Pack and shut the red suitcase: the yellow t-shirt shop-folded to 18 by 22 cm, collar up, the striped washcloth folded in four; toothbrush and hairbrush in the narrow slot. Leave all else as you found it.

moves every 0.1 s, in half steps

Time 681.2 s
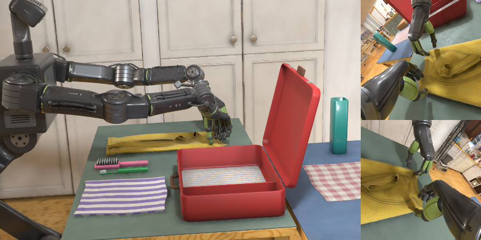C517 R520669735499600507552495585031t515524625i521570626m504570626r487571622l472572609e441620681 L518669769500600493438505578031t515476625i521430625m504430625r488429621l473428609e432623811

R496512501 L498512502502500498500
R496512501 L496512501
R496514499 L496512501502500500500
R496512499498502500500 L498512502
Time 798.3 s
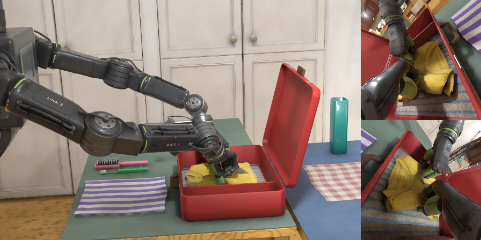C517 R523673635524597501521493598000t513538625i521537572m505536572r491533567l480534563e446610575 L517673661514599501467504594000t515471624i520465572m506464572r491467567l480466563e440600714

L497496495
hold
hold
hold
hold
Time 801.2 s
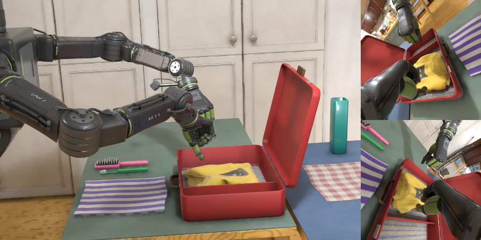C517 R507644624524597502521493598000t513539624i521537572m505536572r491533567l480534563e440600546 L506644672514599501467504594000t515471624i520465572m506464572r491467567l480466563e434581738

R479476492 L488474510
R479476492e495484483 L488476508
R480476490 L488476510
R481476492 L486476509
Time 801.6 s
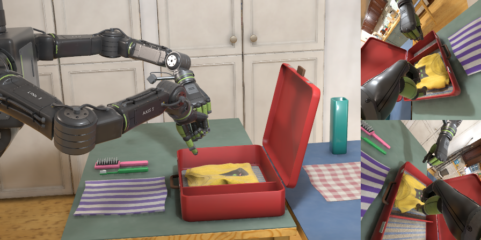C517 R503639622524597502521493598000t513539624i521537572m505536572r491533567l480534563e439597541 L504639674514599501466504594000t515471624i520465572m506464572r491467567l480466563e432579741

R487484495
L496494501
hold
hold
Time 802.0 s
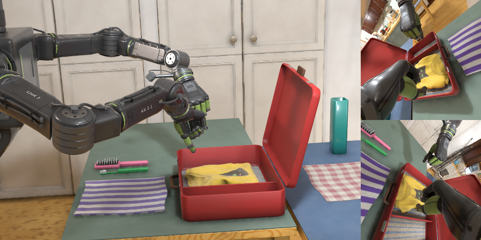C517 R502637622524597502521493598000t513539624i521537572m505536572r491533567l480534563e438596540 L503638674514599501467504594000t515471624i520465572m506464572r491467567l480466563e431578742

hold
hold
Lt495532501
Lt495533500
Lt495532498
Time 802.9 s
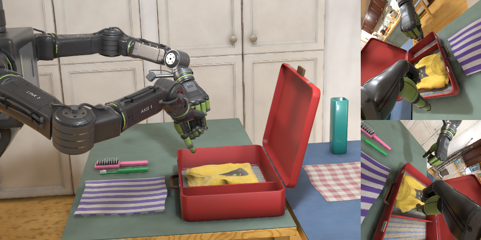C517 R502638622524597502521493598000t513539624i521537572m505536572r491533567l480534563e438596540 L503638674514599501467504594032t508511623i520465572m506464572r491467567l480466563e431578742

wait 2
Rt501489501
Rt501488500
Rt499474502
Rt495462499
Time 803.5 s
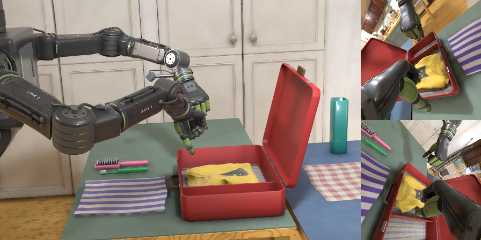C517 R502638622524597502521493598000t514529625i520535572m505536572r491533567l480534563e438596540 L503638674514599501467504594032t508511623i520465572m506464572r491467567l480466563e431578742

Rt495467498
Rt496477496
Rt498489497
hold
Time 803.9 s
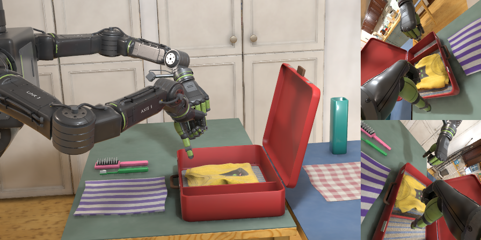C517 R502638622524597502521493598027t509493624i520535572m505536572r491533567l480533563e438596540 L503638674514599501467504594032t508511622i520465572m506464572r491467567l480466563e431578742

hold
R503506505499498504500 L499506494500500502500
R508514512499498506500 L500514488501502504500
R511520515498498508500 L501520486501502504500e512506482
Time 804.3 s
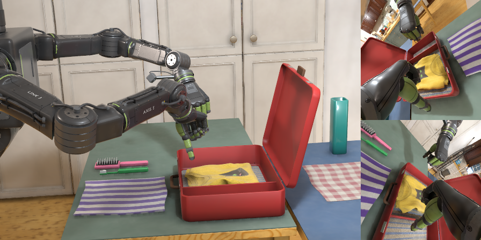C517 R503639623522598501520494598031t508489623i520535572m505536572r491533567l480533563e439597542 L503639673512599501467503594032t508511622i520465572m506464572r491467567l480466563e432579740

R512520513498500508500 L501520484499502504500e515508478
R510518512501500506500 L499518485499500504500
R510518512501498506500 L499518485499500504500
R510520512498498508500 L499520485501502504500
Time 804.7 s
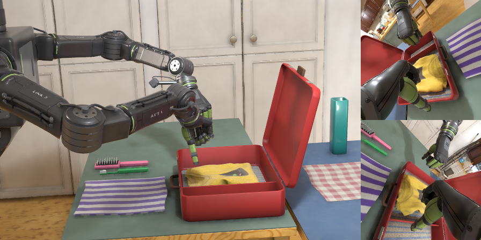C517 R505644626516599501520496598031t508489623i520535572m505536572r491533567l480533563e442598548 L504644670509600501468502595032t508511622i520465572m506464572r491467567l480466563e435581737

R509516514498500508500 L501518486501502504500
R509516514500500508500 L501518486499500504500
R510518512500498508500 L501518486499500504500
R510520512499498506500 L499518485499502504500
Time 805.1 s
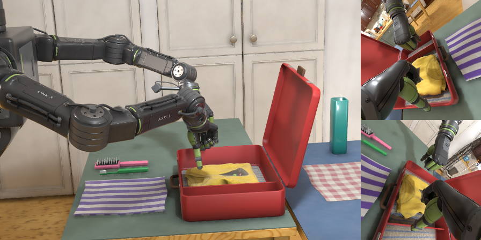C517 R508649628509600501519497598031t508489623i520535572m505536572r491533567l480533563e445599555 L504649667506600501468501595032t508511622i520465572m506464572r491467567l480466563e437584733

R510518512499500506500 L499518485499502504500
R510518512498500508500 L501518484499500504500
R509518514500498508500 L501518486501500504500
R511518515501498506500 L501518486501502504500
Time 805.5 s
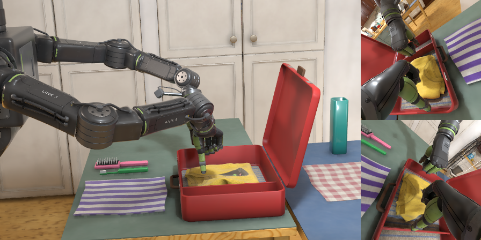C517 R510653631503600500518499598031t508489623i520535572m505536572r491533567l480533563e447600562 L505653664502600500469500595032t508511622i520465572m506464572r491467567l480466563e438587728

R510520512499500506500 L500518488499502504500
R503518507499500504500 L500520492
R498518502 L498520498
R498520500 L496520499
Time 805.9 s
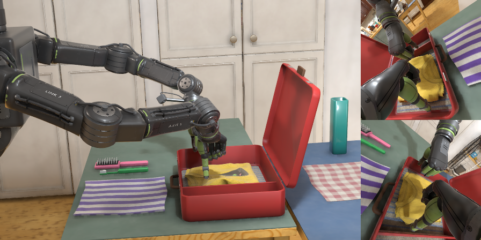C517 R511658633499600500518500598031t508489623i520535572m505536572r491533567l480533563e448602567 L505658662500600500470500595032t508511622i520465572m506464572r491467567l480466563e439590725

R498520500 L496520499
R498522500 L498520500e504508489
R498522500 L500520500
R496518499 L498518500
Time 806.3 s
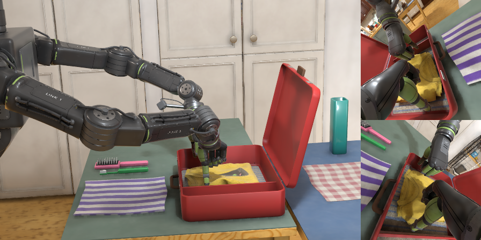C517 R511664633500600500518500598031t508489623i520535572m505536572r491533567l480533563e447604569 L505663662500600500470500595032t508511622i520465572m506464572r491467567l480466563e439592723

R498516500 L496518499
R498518500 L498520500
R498520500 L498520500
R498520500 L498518500
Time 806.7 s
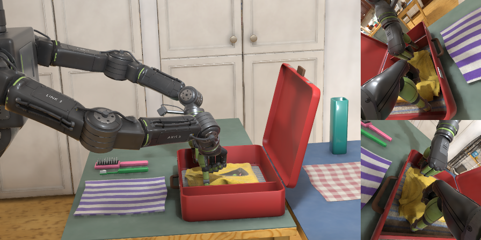C517 R512668633500600500518500598031t508489623i520535572m505536572r491533567l480533563e447606571 L505668662500600500470500595032t508511622i520465572m506464572r491467567l480466563e439595722

R496518499 L498518502
R496516499 L496520501
R498516500 L496518499
R498510500 L498510500
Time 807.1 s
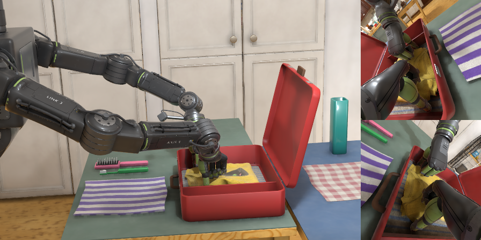C517 R511672633500600500518500598031t508489623i520535572m505536572r491533567l480533563e446608573 L505672662500600500470500595032t508511622i520465572m506464572r491467567l480466563e439598720

L498502500
hold
hold
Rt503510502
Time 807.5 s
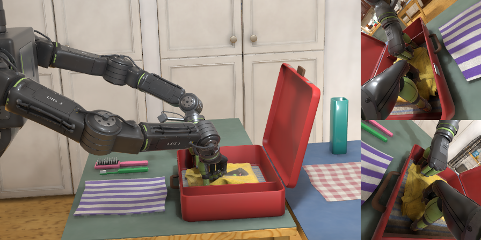C517 R512673633500600500518500598031t508489623i520535572m505536572r491533567l480533563e446608573 L505673662500600500470500595032t508511622i520465572m506464572r491467567l480466563e439598720

Rt504520503
Rt505531504
Rt503527503
Rt501531500
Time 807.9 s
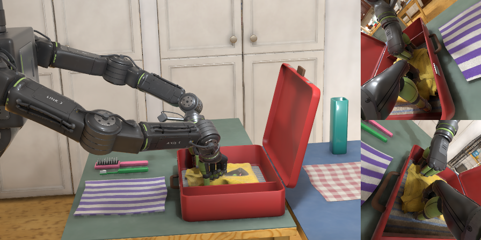C517 R512673633500600500518500598007t512514627i520535572m505536572r491533567l480533563e446608573 L505673662500600500470500595032t508511622i520465572m506464572r491467567l480466563e439598720

Rt498532497
R496502501t498528495
Rt498519496
Rt498507497
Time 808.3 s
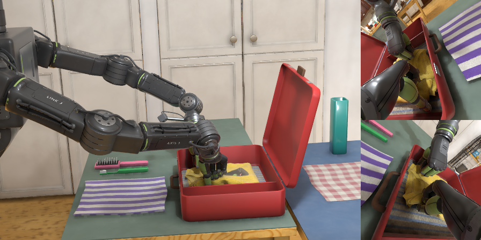C517 R512673633500600500518500598000t510538625i520538572m505538572r491533567l480533563e446608573 L505673662500600500470500595032t508511622i520465572m506464572r491467567l480466563e439598720

Rt497498499
Rt496489499
Rt497486500
Rt498486499
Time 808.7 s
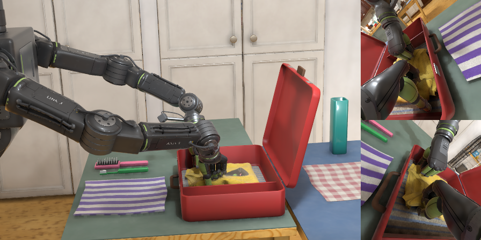C517 R511673633500600500518500598000t507530624i520535572m505536572r491533567l480533563e446608573 L505673662500600500470500595032t508511622i520465572m506464572r491467567l480466563e439598720

Rt500495499
Lt503486502
Rt500501500 Lt504478503
Lt505466504
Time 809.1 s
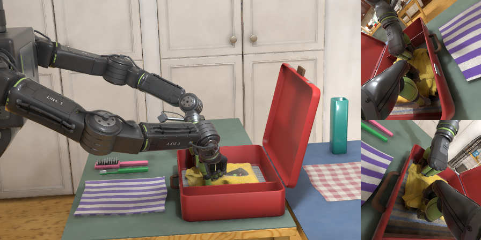C517 R511673633500600500518500598000t507525623i520535572m505536572r491533567l480533563e446608573 L505673662500600500470500595021t511500625i520465572m506464572r491467567l480466563e439598720

Lt503474503
Lt501472500
Lt496475497
Lt496481497
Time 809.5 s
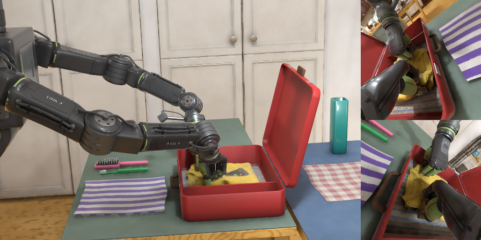C517 R511673633500600500518500598000t507524623i520535572m505536572r491533567l480533563e446608573 L505673662500600500470500595000t512471627i520464572m506464572r491467567l480466563e439598720

Lt497488497
Lt498496498
Lt497503499
Lt497508499
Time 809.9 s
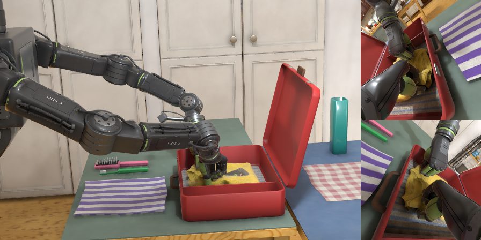C517 R511673633500600500518500598000t507524624i520535572m505536572r491533567l480533563e446608573 L505673662500600500470500595000t509466625i519464572m505464572r491467567l480466563e439598720

Lt498509499
hold
Lt501501499
Lt501500500
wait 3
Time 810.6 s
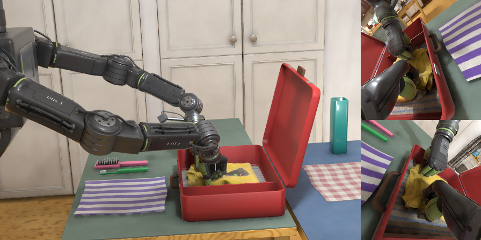C517 R511673633500600500518500598000t507524624i520535572m505536572r491533567l480533563e446608573 L505673662500600500470500595000t508473624i520465572m506464572r491467567l480466563e439598720

hold
hold
R498494491 L498492510
R499488484 L496488518
R499480485 L497480516
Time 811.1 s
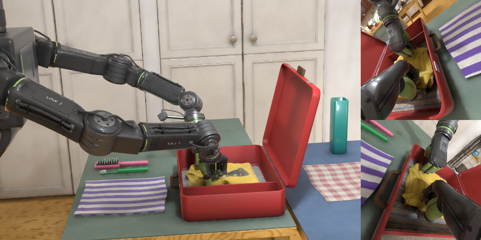C517 R512672631500600500518500598000t507524624i520535572m505536572r491533567l480533563e446608571 L505672664500600500470500595000t508473624i520465572m506464572r491467567l480466563e438598722

R497472493 L496474507t500501499
R496470497e506482489 L498470502
R497470495 L498468502
R497470495 L497470504
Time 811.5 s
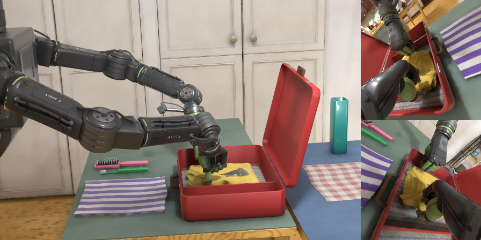C517 R512666630500600500518500598000t507524624i520535572m505536572r491533567l480533563e447605568 L505667665500600500470500595000t508473623i520465572m506464572r491467567l480466563e438595724

R497470495 L497470504e503480507
R493470495 L493470505
R489470494 L491472506
R488472489 L492472509
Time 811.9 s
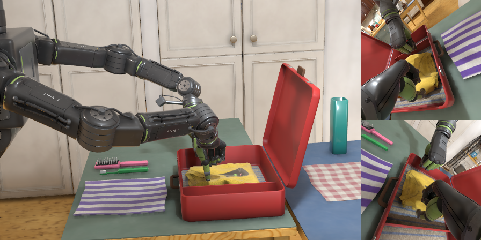C517 R510660629500600500518500598000t507524624i520535572m505536572r491533567l480533563e447603564 L504660666500600500470500595000t508474623i520465572m506464572r491467567l480466563e438591728

R486472489 L490472508
R486472489 L492472509
R485472491 L492472509
R488472489 L490472508
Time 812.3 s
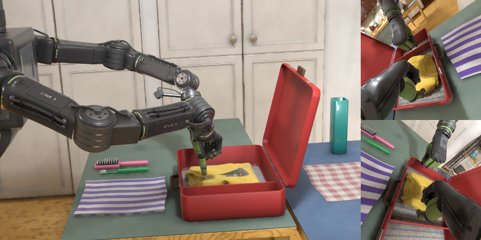C517 R508654626500600500518500598000t507524624i520535572m505536572r491533567l480533563e446601559 L503655668500600500470500595000t508474623i520465572m506464572r491467567l480466563e437588731

R488472489 L490472508
R486472489 L493472507
R485472491 L492472509
R488472489 L490472508
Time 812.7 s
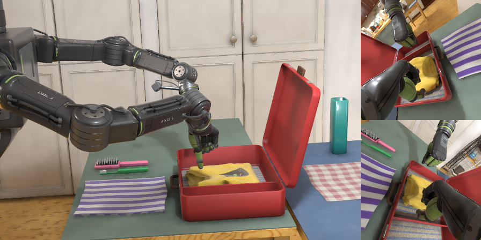C517 R506649624500600500518500598000t507524624i520535572m505536572r491533567l480533563e445599554 L501649670500600500470500595000t508474623i520465572m506464572r491467567l480466563e435585734

R487472491 L490472508e498482508
R486474489 L492472509e498478508
R486474489 L492472509e496484509
R485474491 L491474506
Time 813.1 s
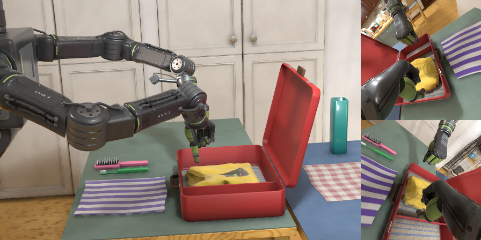C517 R503643622500600500518500598000t507524624i520535572m505536572r491533567l480533563e444598550 L500643672500600500470500595000t508474623i520465572m506464572r491467567l480466563e434581737

R489472492 L493474507
R493482495 L495482505
hold
hold
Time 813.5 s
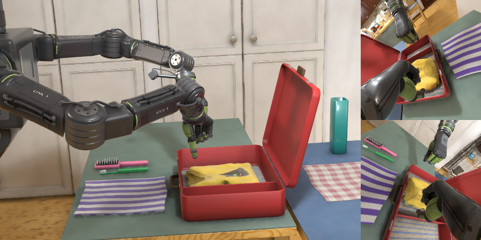C517 R502640621500600500518500598000t507524624i520535572m505536572r491533567l480533563e443596548 L499641673500600500470500595000t508474623i520465572m506464572r491467567l480466563e433579739

hold
hold
B499500500
B492500500
B479500499
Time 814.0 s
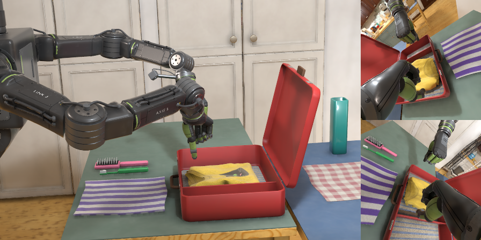C517 R502641621499600500518500598000t507524624i520535572m505536572r491533567l480533563e442596548 L499641673500600500470500595000t508474623i520465572m506464572r491467567l480466563e432579739

B465500499
R486490499 B454500499
L488492500 B445500499
B441500499
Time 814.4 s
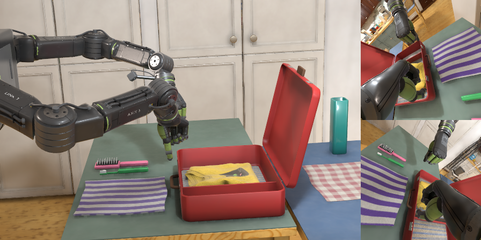C517 R482640619500600500518500598000t507524624i520535572m505536572r491533567l480533563e422596546 L479640671500600500470500595000t508474623i520465572m506464572r491467567l480466563e413579738

B442500499
B447500498
B455500498
B466500499
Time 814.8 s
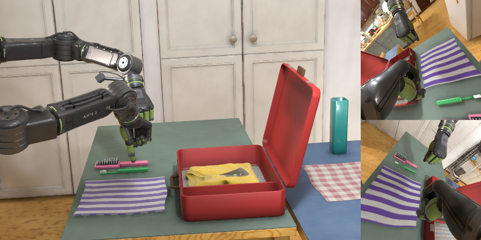C517 R460640617500600500519500598000t507524624i520535572m505536572r491533567l480533563e399596545 L457640669500600500471500596000t508474623i520465572m506464572r491467567l480466563e391579735

B480500500
hold
hold
hold
